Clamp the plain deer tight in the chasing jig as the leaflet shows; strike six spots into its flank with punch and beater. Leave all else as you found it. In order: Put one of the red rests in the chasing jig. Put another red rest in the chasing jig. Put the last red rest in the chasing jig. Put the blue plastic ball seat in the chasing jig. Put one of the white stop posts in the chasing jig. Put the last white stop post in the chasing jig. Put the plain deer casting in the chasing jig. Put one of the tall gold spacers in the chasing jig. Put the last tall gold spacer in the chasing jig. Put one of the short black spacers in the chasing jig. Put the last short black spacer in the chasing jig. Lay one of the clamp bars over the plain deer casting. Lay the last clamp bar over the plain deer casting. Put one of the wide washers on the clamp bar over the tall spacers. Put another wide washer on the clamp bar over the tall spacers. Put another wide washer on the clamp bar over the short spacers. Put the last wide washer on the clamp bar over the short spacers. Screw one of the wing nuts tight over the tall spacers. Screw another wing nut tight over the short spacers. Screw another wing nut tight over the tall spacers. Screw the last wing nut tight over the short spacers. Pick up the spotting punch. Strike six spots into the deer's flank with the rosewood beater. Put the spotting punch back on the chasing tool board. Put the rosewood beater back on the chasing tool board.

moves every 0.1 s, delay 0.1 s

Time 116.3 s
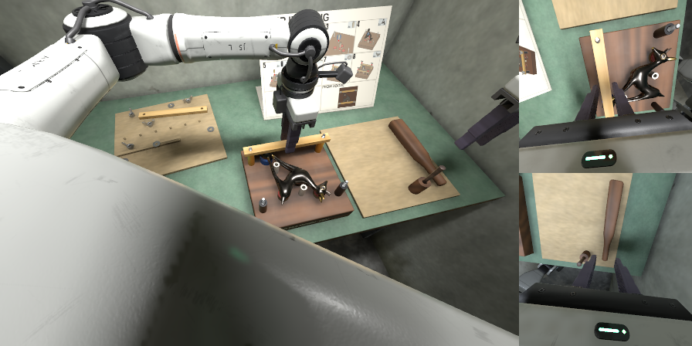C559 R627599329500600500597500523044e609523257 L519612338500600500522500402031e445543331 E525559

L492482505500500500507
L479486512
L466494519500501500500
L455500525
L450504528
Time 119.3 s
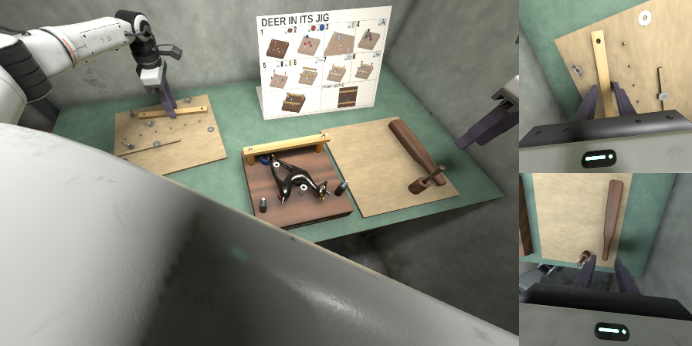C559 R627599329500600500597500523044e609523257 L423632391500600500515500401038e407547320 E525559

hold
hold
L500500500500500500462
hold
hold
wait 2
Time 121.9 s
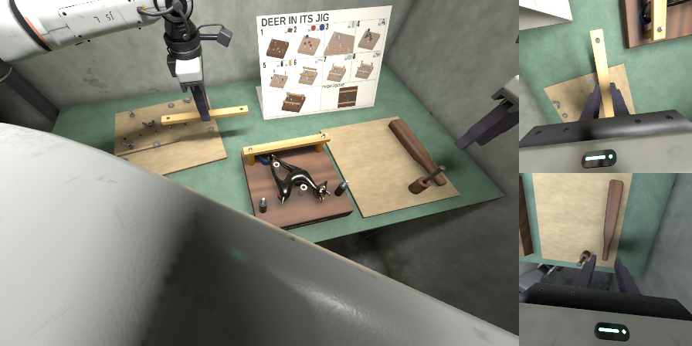C559 R627599329500600500597500523044e609523257 L467604355500600501518501402023e403537319 E525559

L543496464
L543498465500499499500
L544500465
L544500464499499500500
L543500464499499500500
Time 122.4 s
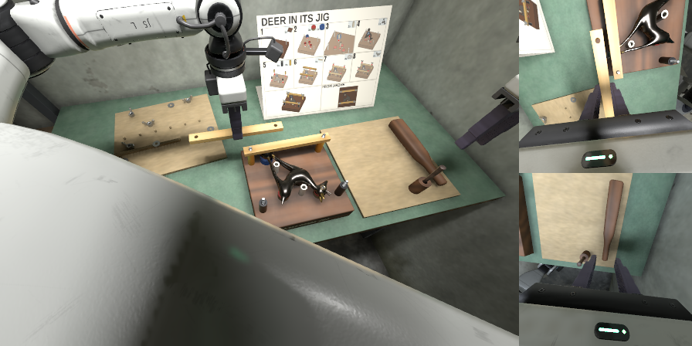C559 R627598329500600500597500523044e609523257 L491602336500600501520501402023e419539327 E525559

L543500464
L543500464500499499500
L543500465e546498506
L543501465
L541503467499499500500
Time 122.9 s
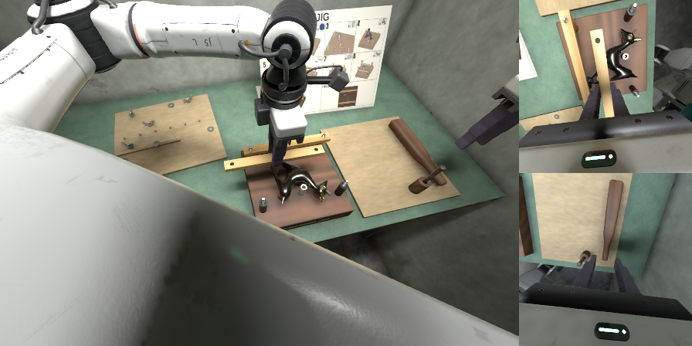C559 R627598329500600500597500523044e609523257 L515602316500600501521501402023e444539331 E525559

L530507475
L518510484
L508507493
hold
L501500500500500499500
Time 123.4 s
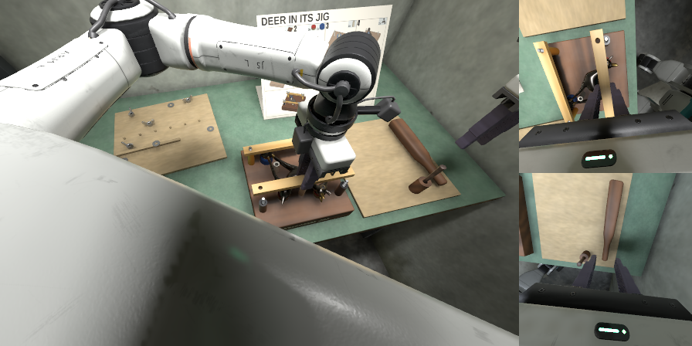C559 R627598329500600500597500523044e609523257 L527605307499600500522500402023e456541330 E525559

L500500500
hold
L500500499
L502500494
L504501489
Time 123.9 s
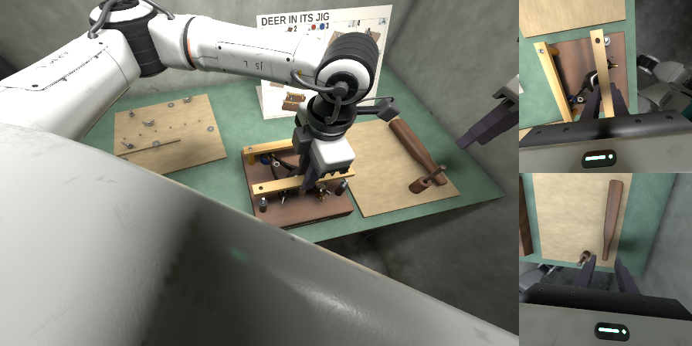C559 R627598329500600500597500523044e609523257 L527605306500600500522500402023e456541330 E525559

L503503490
L502504494
L501505498
L500507500
L500509500
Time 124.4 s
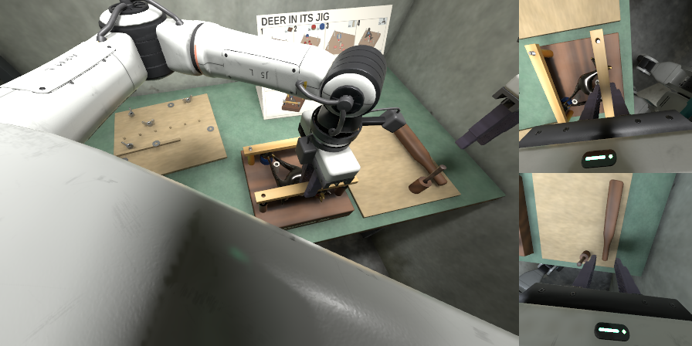C559 R627598329500600500597500523044e609523257 L528607303500600500522500402023e458542330 E525559

L500510500
L500510500
L499510500
L500506500
hold
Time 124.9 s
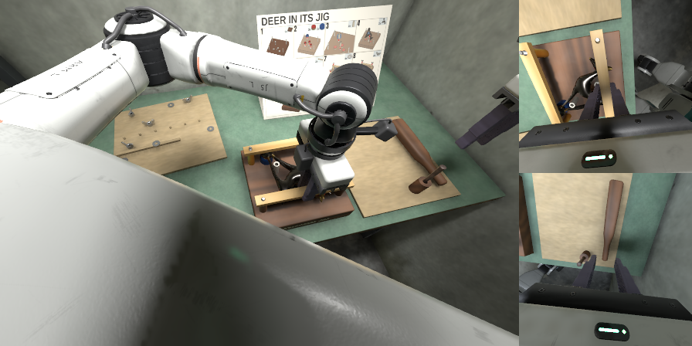C559 R627598329500600500597500523044e609523257 L528612303501600500522500402023e457545330 E525559

hold
L500501500500500501510
L500501500500500501508
hold
hold
hold
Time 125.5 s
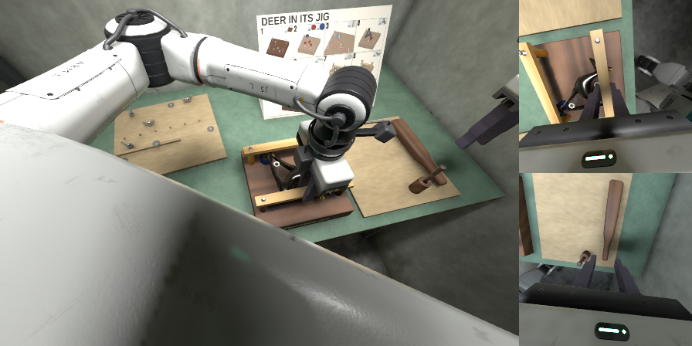C559 R627598329500600500597500523044e609523257 L528612303500600500522500403030e458545329 E525559

L500500500500500500500
L499494501
L498484502
L491480509500500500507
L478484522
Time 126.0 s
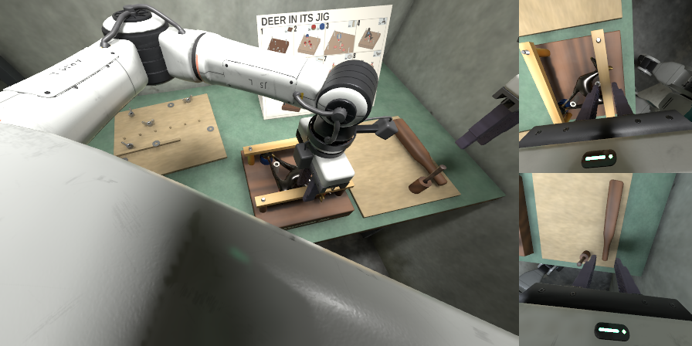C559 R627598329500600500597500523044e609523257 L527608303500600500522500402031e455542330 E525559

L467489534
L460492540
L458494543
L457495544
L457497544
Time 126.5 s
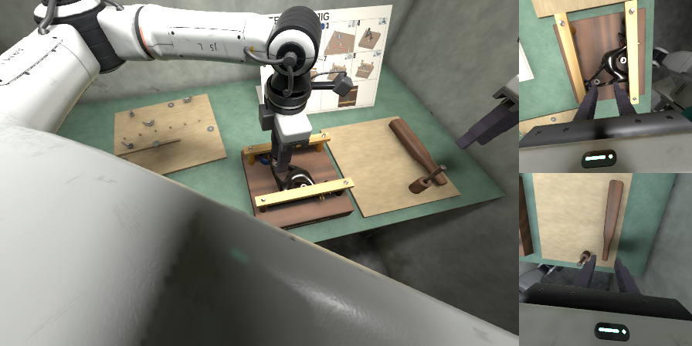C559 R627598329500600500597500523044e609523257 L508603323500600500522500403038e430539330 E525559

L457500544
L457506544
L458513543
L459520541e475501489
L461525540
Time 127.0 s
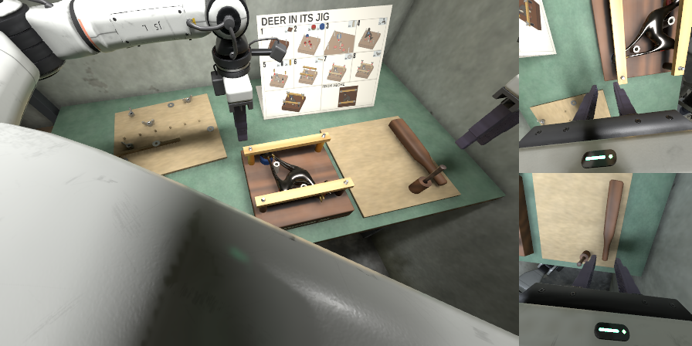C559 R627598329500600500597500523044e609523257 L484607347500600499522499403038e411540324 E525559

L462528540
L462530539
L464528537
L467526533
L476524524
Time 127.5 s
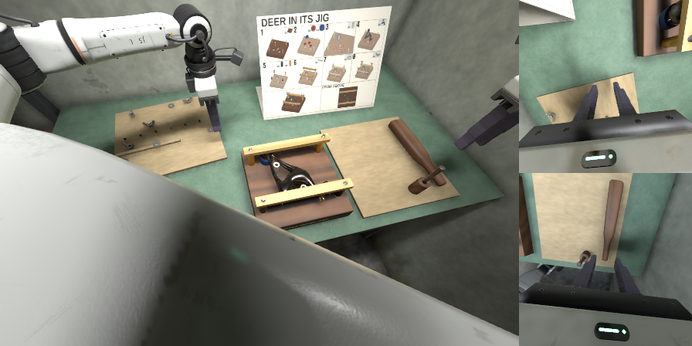C559 R627599329500600500597500523044e609523257 L463622368500600499522499403038e406544321 E525559

L488522513
L497517505
hold
hold
hold
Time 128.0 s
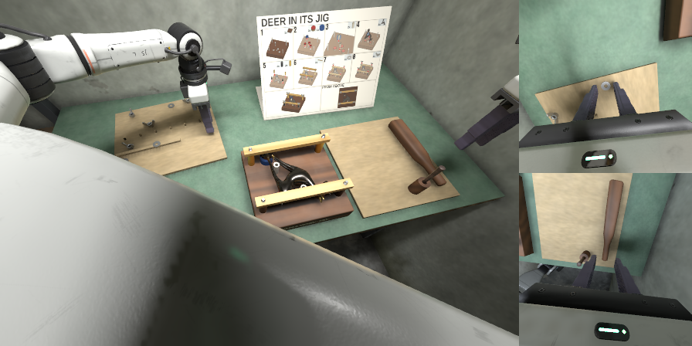C559 R627599329500600500597500523044e609523257 L458631373500600500522500402038e407547321 E525559

L500500500
L500504500
L500511499
L500512499
hold
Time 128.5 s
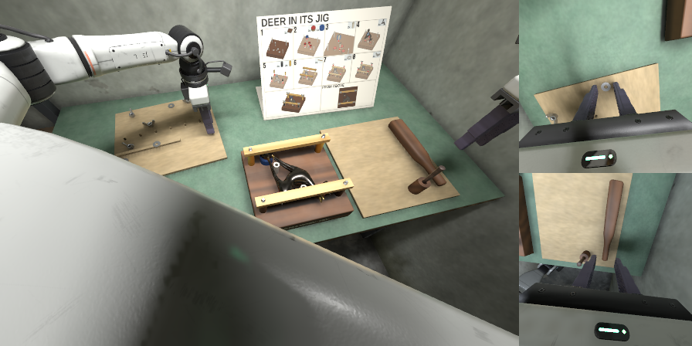C559 R627599329500600500597500523044e609523257 L458634373500600500522500403038e407548321 E525559

hold
L500500500500500500462
hold
hold
hold
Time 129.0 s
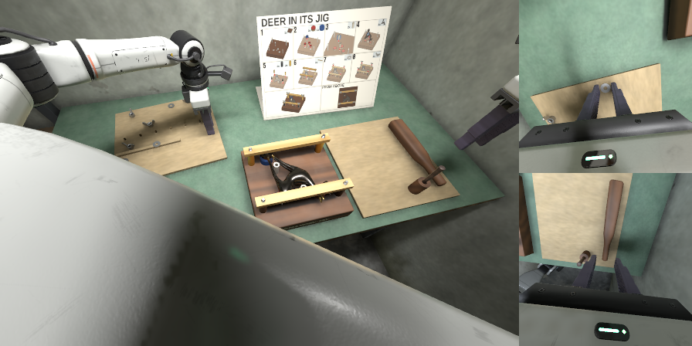C559 R627599329500600500597500523044e609523257 L458634373500600500522500402023e408548321 E525559

hold
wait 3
L503490499
L508480497
L523477492
L538480486
